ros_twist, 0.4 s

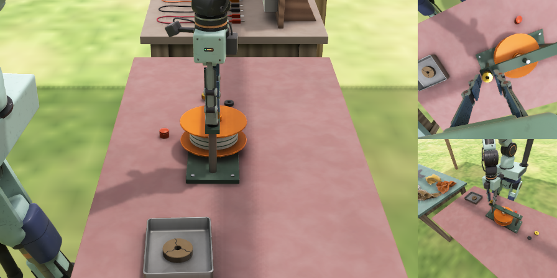R 475 144 166, 1 0 -100, 3 100 0, 37. Base. Camera 570 -1074 805, -7 86 -50, 100 8 -1

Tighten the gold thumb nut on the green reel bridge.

twist: {linear: {x: -0.001, y: 0.001, z: 0.000}, angular: {x: 0.00, y: 0.00, z: 0.93}}
gripper: {position: 0.001}
cmd_vel: {linear: {x: 0.000, y: 0.000}, angular: {z: 0.000}}
